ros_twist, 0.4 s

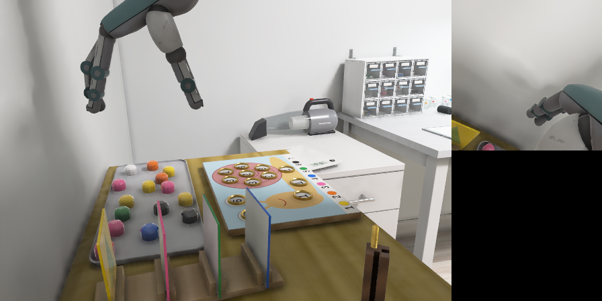R 445 20 1021, 0 1 -100, 100 0 0, 96, tips 15 -12 123, 21 106 124, 4 106 125. Camera 323 413 1085, 7 -95 -30, -100 -7 -4

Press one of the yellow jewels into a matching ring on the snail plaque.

twist: {linear: {x: 0.012, y: -0.051, z: -0.029}, angular: {x: 0.00, y: 0.00, z: -0.12}}
gripper: {position: 0.079}
thumb: {thumb_x: 0.000, thumb_y: 0.030, thumb_z: 0.002}
index: {index_x: 0.000, index_y: -0.034, index_z: 0.003}
middle: {middle_x: 0.000, middle_y: -0.032, middle_z: 0.000}
